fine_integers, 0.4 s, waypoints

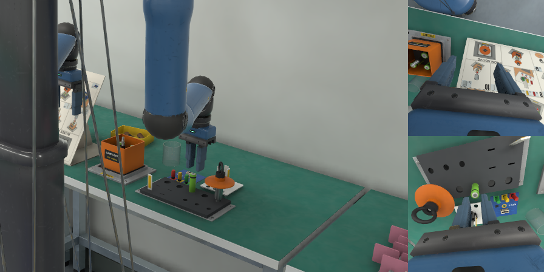R 399 -109 94, 0 0 -100, 4 100 0, 24. L 331 328 180, 0 0 -100, 3 100 0, 79. Base. Camera -966 -957 765, 80 49 -34, 54 -84 7
39904,-10946,9434,550,31377,4,2390,33114,32832,18018,-520,-31400,-21,7950,0,0,0

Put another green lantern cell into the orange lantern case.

39983,-10891,6934,558,31432,-71,2390,33117,32827,18025,-519,-31400,-26,7950,4,1,0
